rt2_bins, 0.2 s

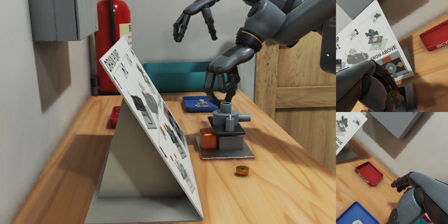R 530 -191 234, 0 0 -100, 100 0 0, 96, tips 17 -13 122, 29 106 123, 6 107 125, -18 107 121. L 553 146 109, 0 -1 -100, -98 -22 0, 17, tips 16 -29 123, 25 -62 124, 6 -64 124, -14 -43 56. Camera 858 1060 341, -17 -95 -27, -98 19 -2

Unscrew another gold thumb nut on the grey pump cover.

0 129 128 128 128 128 128 0 128 128 128 128 128 128 128 128 128 128 128 128 128 129 128 126 130 219 248 128 128 128 128 128 128 128 128 128 128 128 128
